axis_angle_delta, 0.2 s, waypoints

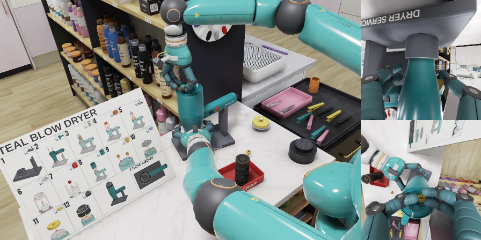R 591 -290 247, 1 1 -100, 96 -29 1, 7, tips 0 -13 129, 12 10 130, -12 13 130. L 571 -313 85, 50 -80 -34, 85 53 1, 74, tips 0 46 145, 12 -45 147, -12 -45 147. Base. Camera 197 410 735, 40 -69 -60, -89 -45 -8

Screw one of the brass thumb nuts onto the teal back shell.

right position: 0.3 -0.1 0.0; rotation: 0.01 -0.01 -1.00 30.1; gripper: 0.0; thumb: 0.0 0.3 -0.1; index: 0.0 -0.1 0.0; middle: 0.0 -0.3 -0.1
left position: 0.0 0.0 0.0; gripper: 7.5; thumb: 0.0 0.0 0.0; index: 0.0 0.0 0.0; middle: 0.0 0.0 0.0
base: 0.0 0.0 0.0
